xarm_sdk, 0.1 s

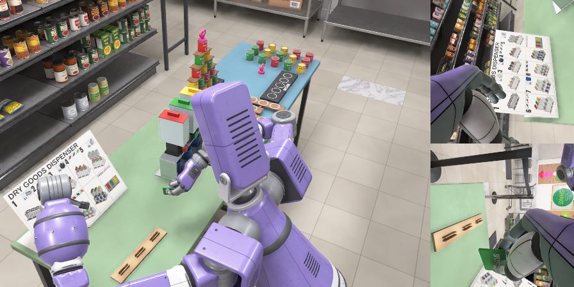R 425 -128 194, 72 26 -65, -32 95 2, 0, tips 15 38 124, 24 51 125, 6 53 125, -10 43 56. L 588 243 367, 34 24 -91, -58 82 0, 68, tips 15 -5 125, 24 -88 125, 7 -88 125, -10 -40 66. Base. Camera -162 720 1248, 34 -70 -63, -89 -46 3
right.set_servo_cartesian([425.1, -128.4, 193.7, 177.8, 49.4, -163.2])
right.set_gripper_position(0)
right.move_thumb(14.6, 37.6, 124.0)
right.move_index(23.5, 51.2, 125.3)
right.move_middle(6.5, 53.4, 124.9)
right.move_ring(-10.0, 42.7, 56.2)
left.set_servo_cartesian([588.4, 242.5, 366.8, -179.7, 24.7, -144.5])
left.set_gripper_position(604)
left.move_thumb(15.0, -5.0, 124.7)
left.move_index(23.8, -88.0, 125.4)
left.move_middle(6.8, -88.3, 125.2)
left.move_ring(-10.2, -39.9, 65.8)
base.move(0.0, 0.0, 0.0)

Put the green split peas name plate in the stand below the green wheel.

right.set_servo_cartesian([426.7, -182.4, 197.4, 177.2, 48.7, -177.0])
right.move_thumb(15.9, 47.8, 120.8)
right.move_index(22.0, 45.2, 122.9)
right.move_middle(5.7, 49.5, 122.8)
right.move_ring(-10.0, 42.3, 56.4)
left.set_servo_cartesian([588.6, 242.9, 366.4, -179.8, 24.7, -144.5])
left.set_gripper_position(609)
left.move_index(23.7, -88.1, 125.3)
left.move_middle(6.7, -88.5, 125.2)
left.move_ring(-10.2, -40.0, 65.1)
base.move(0.0, -0.1, 0.0)
